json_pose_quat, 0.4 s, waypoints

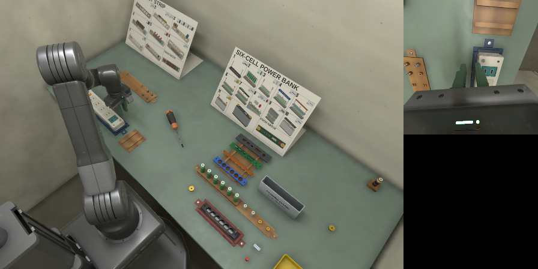R 367 370 900, 0 0 -100, -99 -15 0, 18. Base. Camera 31 -435 1944, 39 38 -84, 70 -72 1
{"arm": {"position": [0.367, 0.370, 0.900], "rotation": [0.001, 0.760, -0.650, 0.001], "gripper": 0.018}, "base": [0.000, 0.000, 0.000]}

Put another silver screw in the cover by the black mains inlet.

{"arm": {"position": [0.414, 0.380, 0.901], "rotation": [0.001, 0.927, -0.376, 0.001]}}
